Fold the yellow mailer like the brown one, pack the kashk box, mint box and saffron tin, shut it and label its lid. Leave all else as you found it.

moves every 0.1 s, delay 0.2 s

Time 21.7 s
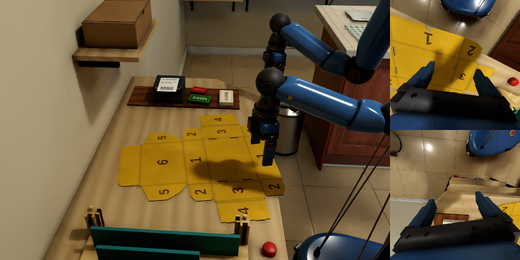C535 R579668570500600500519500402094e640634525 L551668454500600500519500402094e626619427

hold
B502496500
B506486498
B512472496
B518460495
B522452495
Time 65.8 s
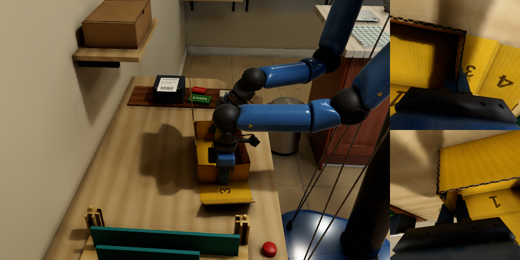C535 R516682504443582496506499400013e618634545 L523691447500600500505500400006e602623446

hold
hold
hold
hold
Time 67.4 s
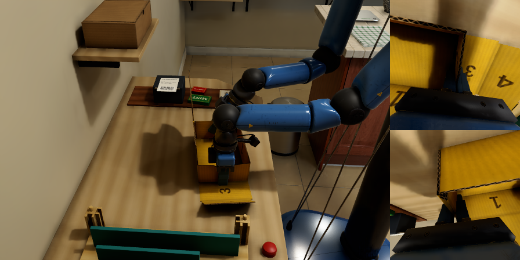C535 R516683504443582497506500400014e618634545 L523691447500600500505500400006e602623446

hold
hold
hold
hold
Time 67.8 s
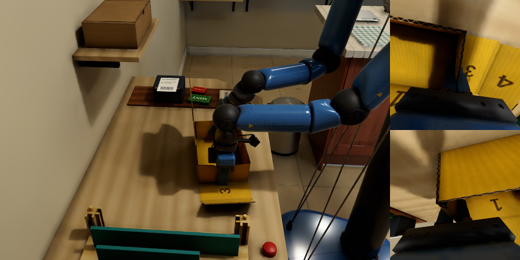C535 R516684504444582496506500400014e618634545 L523691447499600500505500400006e602623446

hold
R499510500503500499507
R499514501505500499500
R499516501504500499500
R498517501505501500507
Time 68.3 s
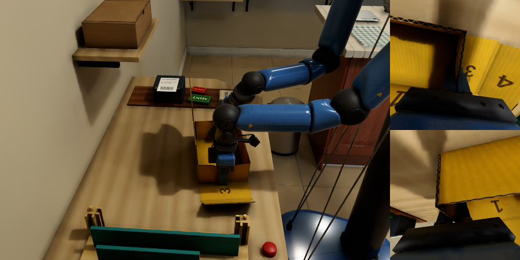C535 R516685504444583498506502400015e618634545 L523691447499600500505500400006e602623446

R498519501505501500500
R498521501505500500510
R498521500504500500508
hold
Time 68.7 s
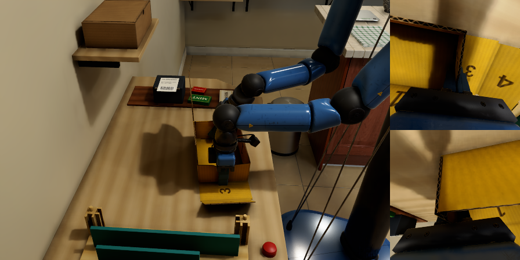C535 R516687505445583501506505400022e616634544 L523691447499600500505500400006e602623446

hold
hold
hold
hold
R496511500500502503497 L502512500500500500520
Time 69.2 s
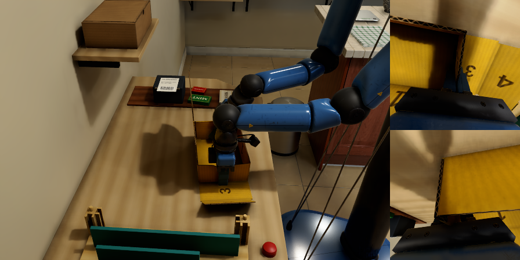C535 R516688505447584501507506400023e615633544 L523691447499600500505500400006e602623446

R496506499497502503500 L502509500
R496506500498502504497 L502492500
L502472500
R498507501501501503497 L499455498500500500500
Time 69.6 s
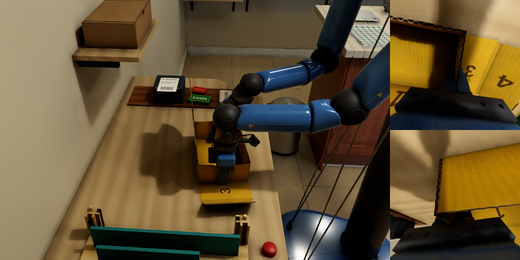C535 R516687504447585499507503400017e616634544 L524691447500600500505500400007e602623446

L500455491
L500471475501500499500
R498507501501501502497 L501488459502500499500
L501497452503500500500
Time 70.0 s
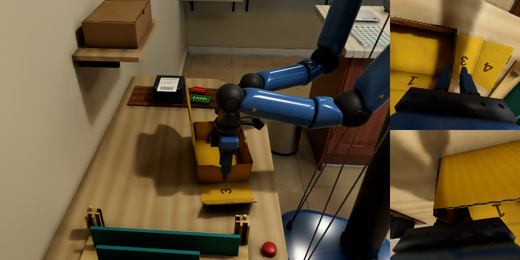C535 R516687504446584499507503400016e617634544 L524673444499600500505500400026e604624446

L500500451503500500474
L496504453502500500500
L490507456502500500500
L487508465
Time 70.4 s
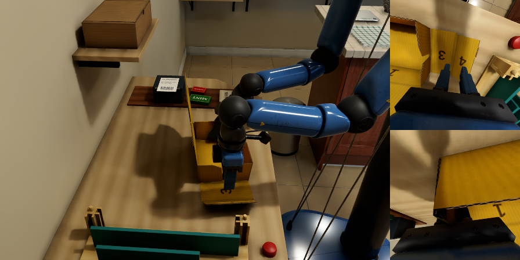C535 R516687504446584499506502400015e617634544 L525672424499600504505504400026e603623438

L488508476501500500500
L492505488
hold
hold
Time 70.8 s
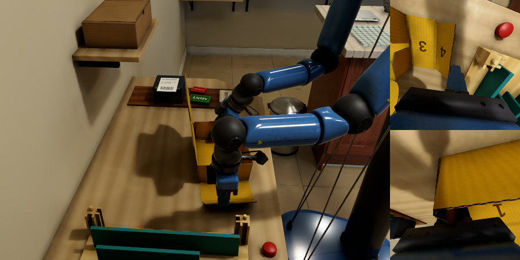C535 R516687504446584499506503400015e617634544 L521675410500600507505507400000e597618430

hold
hold
hold
L498502499
L497503499
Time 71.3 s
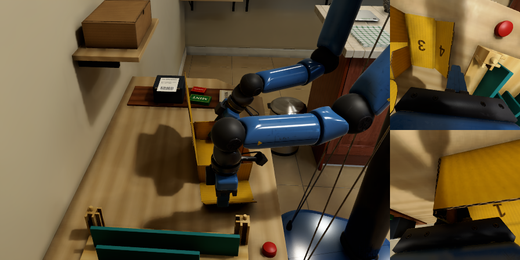C535 R516687504446584499506503400015e616634544 L520674410499600507505507400000e597618430

hold
hold
hold
L501517500496499499500
L503532501493498499500
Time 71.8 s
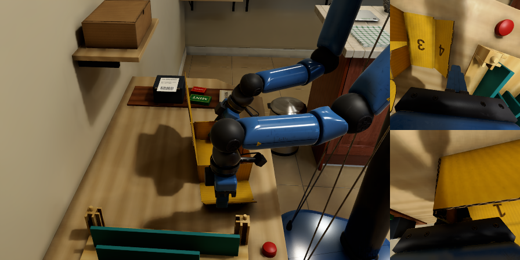C535 R516687504446584499506503400015e616634544 L520675410499600507505507400000e596617430

L502532503
L499525505500500500500
L498516513508500501500
L498511524516500501500
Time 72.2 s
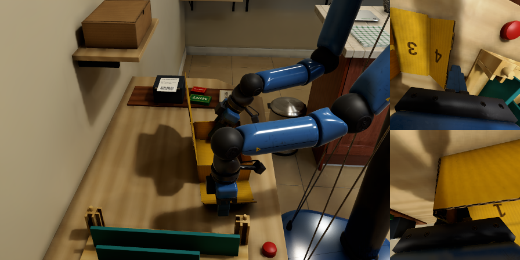C535 R516687504446584499506503400015e616634544 L521685410500600500507500400000e597618432

L498511529519501500500
L499514531520501499500
L500517530520501499500
L501518528519501498500
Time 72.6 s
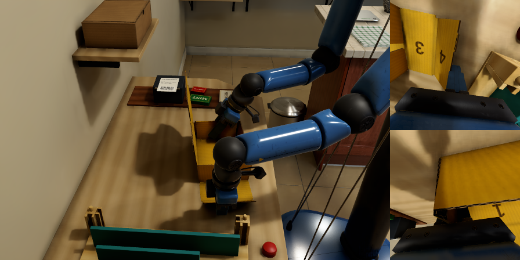C535 R516687505446584499506503400015e616634544 L520685414496598519508519402000e596617428

L502515526513501497500
L502509524505501498500
L501499524501499502500
L500489526500496506500
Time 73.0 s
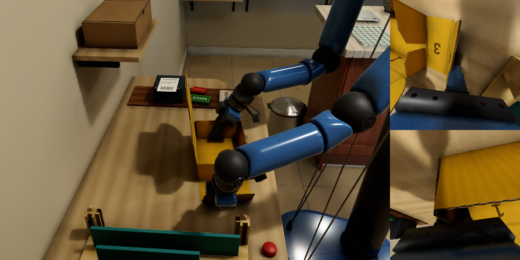C535 R517687505446584499506502400016e617634545 L519683421495590543506543410000e593614424

L500481532500495511500
L498476528498493515518
R499507500501501502497 L499482525498492516500
L499489522498493516534
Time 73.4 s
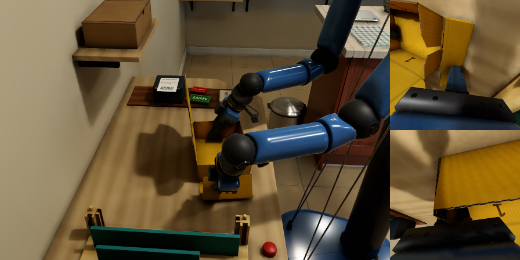C535 R516687505446584499506502400014e617634545 L519678431484590541506543410000e604623432

L498496521497493515500
L498500520497494514537
L499501519498495513500
L499501520498495512509
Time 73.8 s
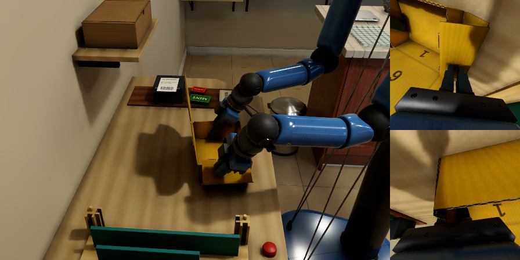C535 R516687505446584498506502400014e617634544 L519672441458584533507539408019e621631440

L499505520498497506500
L499512519497500500497
L499522514495501498500
L500531509493501497491
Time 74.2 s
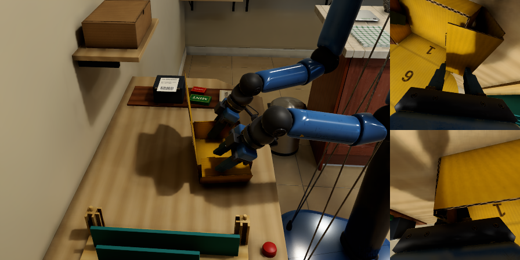C535 R516687505446584498506502400014e616634544 L519669447441577524507535406043e631634444

L500538507492501495500
R497507498502500502500 L500544506493501494491
R494504499500500499500 L494504499500500499500
L493504499503500499508
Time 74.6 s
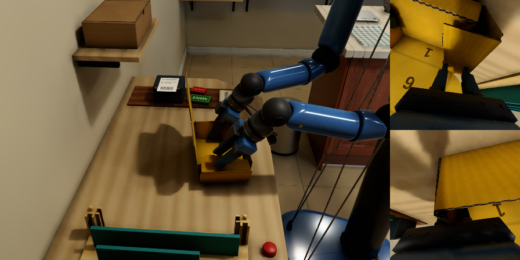C535 R516687505446584499505502400014e616633544 L519670449439578511507519402035e632634445

hold
hold
hold
hold
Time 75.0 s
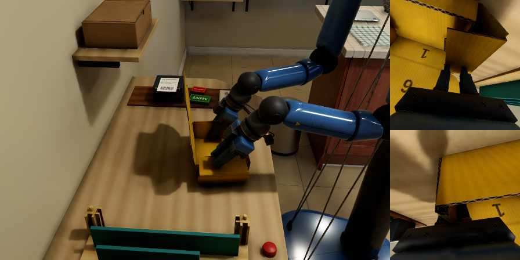C535 R515687505448585498506501400014e616634544 L517670449438578508507516401026e632634446

hold
L502504499494501495504
L503504497488502492516
L503505495491502493500
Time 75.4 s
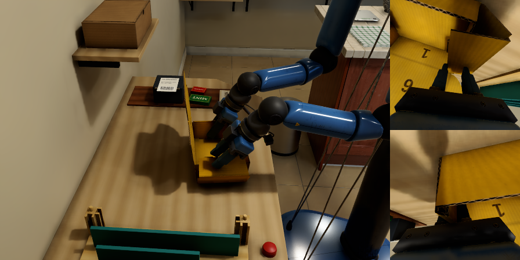C535 R515687505447585498506501400013e616634544 L517670449438578509507517402034e632634446

L502504493497501496512
L502505490499500498500
L502505490499500499513
L502505490
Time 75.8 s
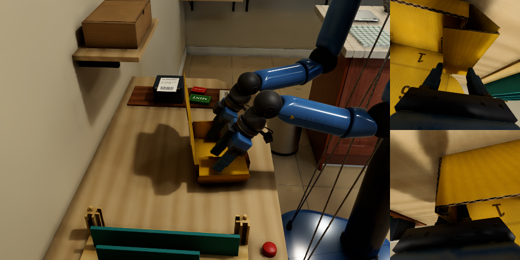C535 R515687505447585498506501400013e616634544 L517670447444583501506505400063e629633446

L502505491
L501505491498500499500
L500502492500500499500
L500504495507500500500
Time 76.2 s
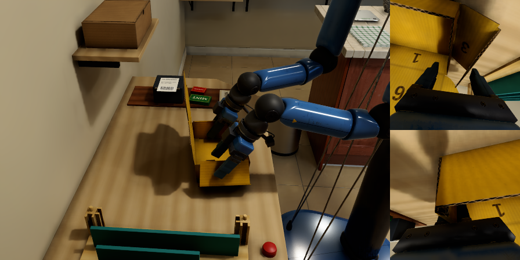C535 R515687505447585498506501400013e616634544 L518671443445583501506504400076e629633445

L500506498515500501500
L500507499518500501500
L500506500517500501500
L500504500511500500500
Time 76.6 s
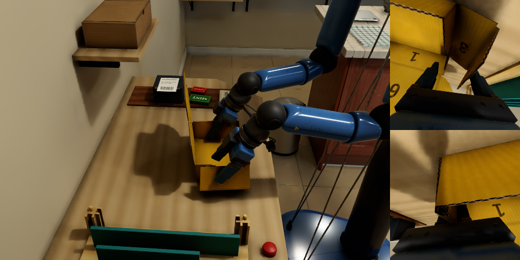C535 R515687505447585498506501400013e616634544 L518673441444582509506515401076e629633444

hold
hold
hold
L499483494
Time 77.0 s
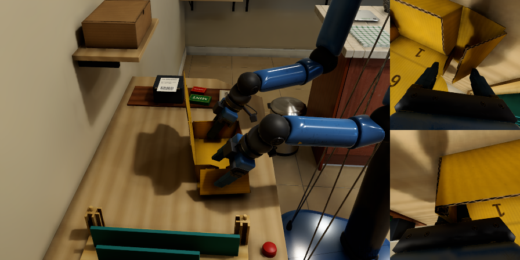C535 R515687505447585498506501400013e616634544 L518674441444579523505531405076e629633442

L498466487501500499460
L497469479500501495460
L498483473499503490460
L499493471499504486500
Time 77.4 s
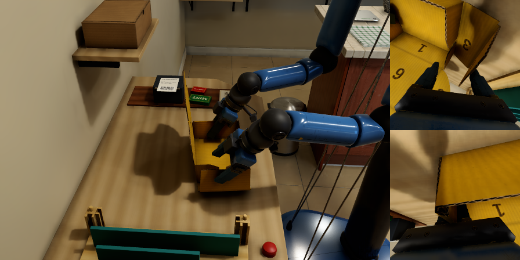C535 R515687505447585498506501400013e616634544 L518667438444580523505531405076e628633442

L500500471498504484500
L500504471498504484460
L499507473498504484460
L500515481498505484466
